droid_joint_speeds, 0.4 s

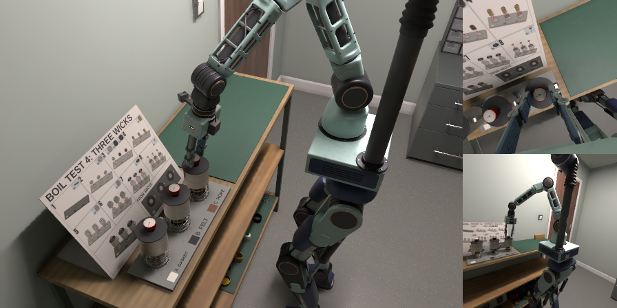R joints -20 21 27 113 -29 44 73, 405 286 185, 21 -3 -98, -14 -99 0, 43. Torso joints 417. Base. Camera -32 1083 1004, 28 -69 -67, -93 -38 0

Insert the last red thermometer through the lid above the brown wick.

[0.06, -0.21, 0.09, -0.09, 0.21, 0.25, -0.17, 0.42, 0.000, 0.000, 0.000, 0.000]
